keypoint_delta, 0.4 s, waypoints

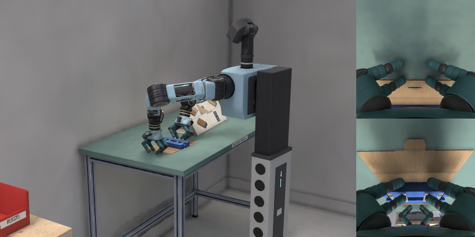R -1 806 2631, -24 91 -33, 80 0 -60, 36, tips 19 -26 111, 19 27 111, -19 26 111, -19 -26 111. L -124 830 2468, 0 100 0, -80 0 59, 36, tips 19 26 110, 19 -26 110, -19 -26 110, -19 26 110. Base. Camera 1684, 0 25 97, 100 1 0

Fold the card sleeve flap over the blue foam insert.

R502521503491497495499497490t500500500i500500500m500500501r500500500 L503501503496499501504499496t500500501i500498501m500498502r500501500 B500500500
